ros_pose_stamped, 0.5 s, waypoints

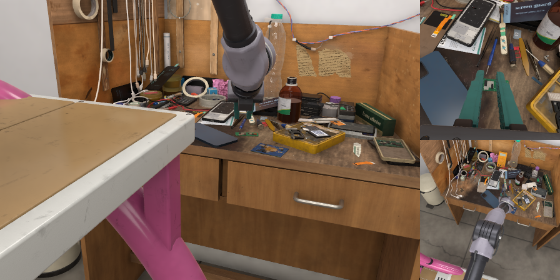R 216 796 818, -21 70 -68, 96 29 0, 19. Camera 456 -130 1101, -31 88 -35, 94 34 1
pose: {position: {x: 0.2158, y: 0.7963, z: 0.8177}, orientation: {x: -0.544, y: -0.737, z: -0.239, w: 0.321}}
gripper: {position: 0.0188}

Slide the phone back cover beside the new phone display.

pose: {position: {x: 0.2027, y: 0.7971, z: 0.8117}, orientation: {x: -0.563, y: -0.728, z: -0.238, w: 0.310}}
